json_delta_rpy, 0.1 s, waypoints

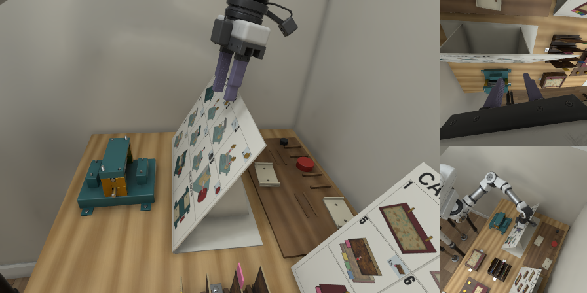R 694 35 295, -22 -6 -97, 4 -100 5, 41. Base. Camera 501 -381 480, 35 75 -57, 92 -38 7

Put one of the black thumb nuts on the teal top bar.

{"arm": {"position": {"x": 79.2, "y": -45.9, "z": 14.1}, "rotation": {"roll": 1.8, "pitch": 3.2, "yaw": 37.1}, "grip": 0.35}, "base": {"forward": -0.2, "left": -0.8, "turn_left": 0.0}}
